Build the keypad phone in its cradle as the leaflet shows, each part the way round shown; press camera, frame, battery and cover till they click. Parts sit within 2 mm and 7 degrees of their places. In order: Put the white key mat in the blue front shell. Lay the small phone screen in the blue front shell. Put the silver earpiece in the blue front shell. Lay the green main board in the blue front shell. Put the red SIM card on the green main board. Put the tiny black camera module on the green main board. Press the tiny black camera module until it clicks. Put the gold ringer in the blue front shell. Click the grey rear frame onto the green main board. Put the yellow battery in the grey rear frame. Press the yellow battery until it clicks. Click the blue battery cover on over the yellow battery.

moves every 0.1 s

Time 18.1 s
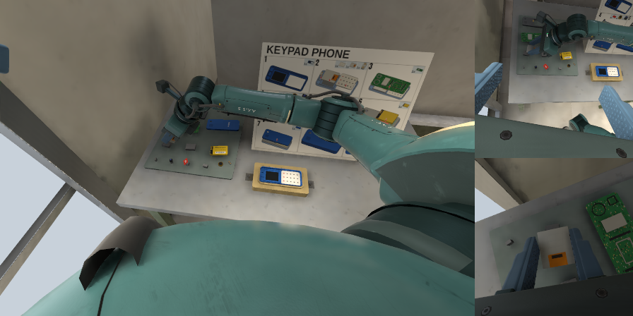C552 R451608354441579518528500596036e557569329 L443518292527567569594497465110e383541253 E475552

R546493480500497499500
R549498479499497499500
R550500479499496500500
R551500478500496500500
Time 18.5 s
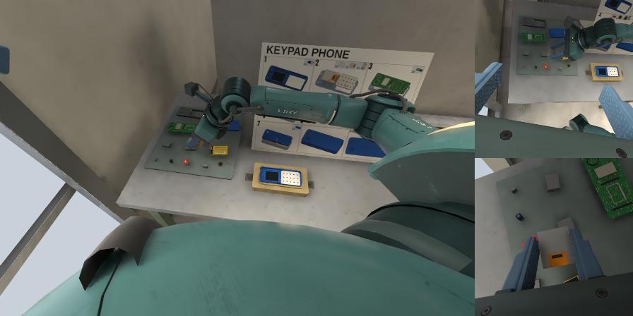C552 R471606345441579515524500597036e578566325 L443518292527567569594497465110e382542253 E475552

R551501478500496500500
R550501479499496500500
R550501479499497500500
R549500479500497500500
